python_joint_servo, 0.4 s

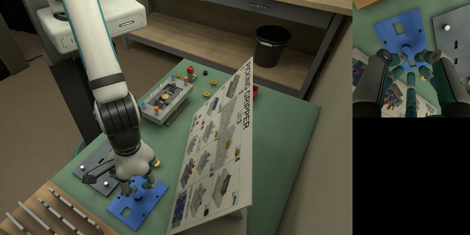R joints 10 46 95 1 40 -141, 619 -100 68, -1 1 -100, -64 77 1, 31, tips 0 -23 147, 22 -7 147, 14 19 146, -14 19 147, -22 -7 146. Torso joints 775. Base. Camera 938 -186 636, -57 38 -73, 57 82 -2
arm.servo_j([0.182, 0.803, 1.651, 0.017, 0.693, -2.456])
arm.gripper.move(0.031)
arm.move_thumb(0.000, -0.023, 0.147)
arm.move_index(0.022, -0.007, 0.147)
arm.move_middle(0.014, 0.019, 0.146)
arm.move_ring(-0.014, 0.019, 0.147)
arm.move_little(-0.022, -0.007, 0.146)
torso.move(0.775)
base.move(0.000, 0.000, 0.000)

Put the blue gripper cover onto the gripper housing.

arm.servo_j([0.201, 0.847, 1.594, 0.011, 0.699, -2.470])
arm.move_thumb(0.000, -0.024, 0.147)
arm.move_index(0.022, -0.008, 0.147)
arm.move_ring(-0.014, 0.020, 0.147)
arm.move_little(-0.023, -0.007, 0.146)
